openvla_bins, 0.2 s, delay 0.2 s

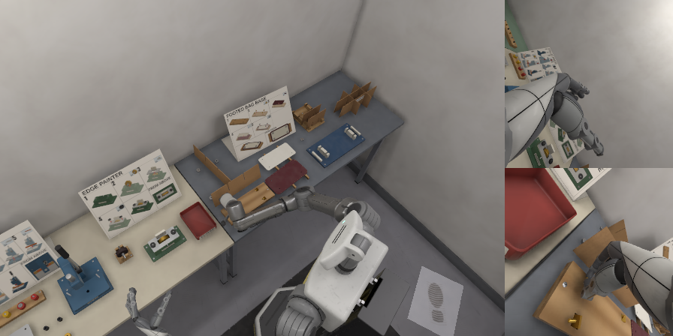R -118 203 1900, 19 35 92, -62 -68 39, 0, tips 18 43 122, 19 59 124, 7 48 72, -11 45 63. L -338 416 1201, 6 -92 39, 100 6 -1, 104, tips 9 10 133, 25 -112 135, 7 -113 135, -11 -113 131. Base. Camera 1735, 4 -54 -84

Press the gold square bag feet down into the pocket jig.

128 128 128 128 128 128 0 128 127 128 128 129 128 128 128 128 128 128 128 128 128 128 128 128 128 255 128 128 128 128 128 128 128 128 128 128 128 128 128 128 128
